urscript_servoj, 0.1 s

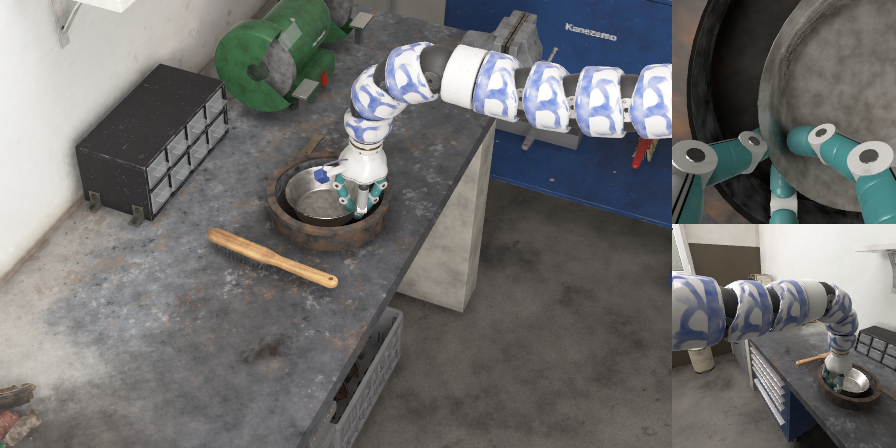R joints 34 20 -20 6 -19 -29 63, 889 -258 40, 8 -1 -100, 46 -88 4, 10, tips 0 -11 147, 10 6 147, -14 8 147. Torso joints 677. Camera 290 1172 1400, 30 -68 -67, -91 -41 0
servoj([0.5944, 0.3486, -0.3428, 0.1129, -0.3317, -0.5055, 1.0984])
rq_move(237)
set_thumb([0.000, -0.011, 0.147])
set_index([0.010, 0.006, 0.147])
set_middle([-0.014, 0.008, 0.147])
set_torso([0.677])

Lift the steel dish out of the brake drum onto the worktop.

servoj([0.5931, 0.3488, -0.3413, 0.1117, -0.3291, -0.5027, 1.0988])
rq_move(245)
set_thumb([0.000, -0.008, 0.146])
set_index([0.005, 0.002, 0.145])
set_middle([-0.011, 0.006, 0.145])
